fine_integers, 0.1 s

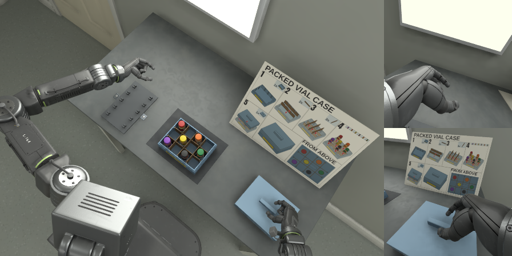R 426 -282 77, 4 56 -83, 100 -7 0, 19, tips 13 17 104, 13 61 105, 5 36 62, -8 34 56, -18 33 50. L 541 362 142, 41 -71 -57, -87 -50 0, 22, tips 13 -15 104, 12 -64 105, 5 -36 62, -8 -34 56, -18 -33 50. Base. Camera 170 -133 1093, 29 23 -93, 62 -78 0
42638,-28241,7701,-19561,-18146,-5988,1899,1277,1720,10425,1285,6127,10507,540,3631,6204,-815,3402,5573,-1758,3290,5011,54122,36212,14180,21097,-12148,11010,2236,1279,-1511,10445,1245,-6374,10518,511,-3639,6190,-818,-3396,5561,-1812,-3304,4974,0,0,0

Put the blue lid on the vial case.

42684,-28326,7648,-19557,-18144,-5994,1924,1275,1690,10404,1284,6159,10476,538,3615,6134,-820,3420,5573,-1734,3289,5014,54091,36212,14170,21098,-12147,11009,2231,1273,-1507,10445,1245,-6305,10515,509,-3674,6169,-819,-3399,5575,-1799,-3304,4978,-5,6,-3
